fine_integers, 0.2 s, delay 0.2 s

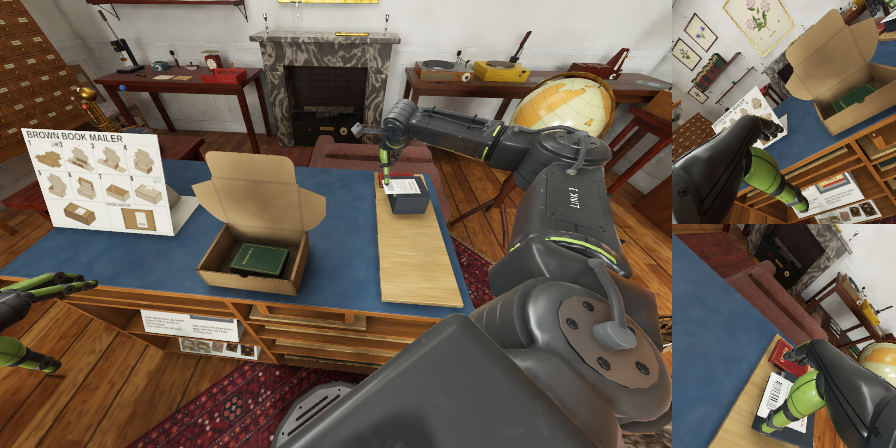R 528 -495 981, -10 -3 -99, 81 -58 -7, 96, tips 15 -10 124, 21 99 126, 4 103 125, -13 104 122, -28 102 103. L 411 250 1032, 30 -16 -94, -81 49 -34, 96, tips 15 12 123, 21 -106 124, 4 -106 126, -13 -107 121, -28 -104 102. Base. Head -31 47. Camera 85 -38 1392, 58 -36 -73, -52 -85 0
52751,-49494,98103,-27728,-14274,1660,9600,1459,-977,12375,2063,9930,12617,423,10338,12510,-1296,10363,12184,-2786,10249,10322,41095,24998,103170,-14420,25478,-4350,9600,1527,1195,12307,2109,-10553,12426,397,-10583,12554,-1256,-10681,12148,-2784,-10439,10219,0,0,0,-5493,8193

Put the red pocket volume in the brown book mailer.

59586,-56577,98052,-28383,-14657,1582,9580,1450,-1045,12389,2084,10352,12430,423,10321,12512,-1289,10379,12174,-2780,10224,10365,41103,25013,103176,-14413,25472,-4351,9600,1512,1143,12342,2105,-10567,12452,392,-10601,12552,-1252,-10673,12137,-2807,-10432,10202,1,-6,0,-5492,8194
